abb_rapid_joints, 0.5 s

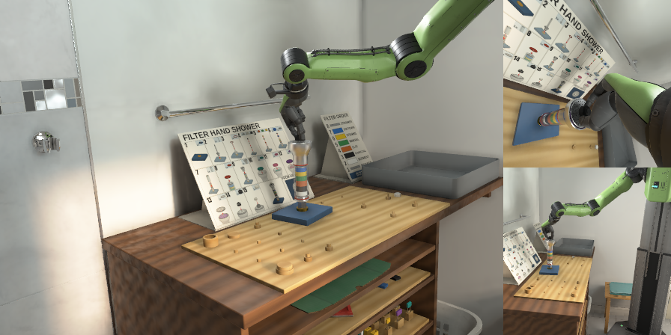R joints 17 42 72 -100 67, 400 -581 246, -32 1 -95, 0 -100 -1, 11, tips 15 29 124, 15 65 125, 7 45 62, -10 43 56. Torso joints 929. Base. Camera 880 570 427, -27 -94 -21, -95 29 -6
MoveAbsJ [17.2,42.5,72.2,-99.9,66.7], vmax, fine, tool0;
g_MoveTo 10.6;
Set_thumb [14.7,29.4,123.9];
Set_index [15.3,65.1,125.5];
Set_middle [6.7,44.9,62.3];
Set_ring [-9.9,42.8,55.6];
Set_torso [928.6];
Set_base [0.0,0.0,0.0];

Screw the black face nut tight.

MoveAbsJ [32.1,40.2,50.4,-109.8,101.2], vmax, fine, tool0;
g_MoveTo 0.0;
Set_thumb [17.1,44.5,119.6];
Set_index [18.1,47.0,119.7];
Set_middle [6.7,44.9,62.2];
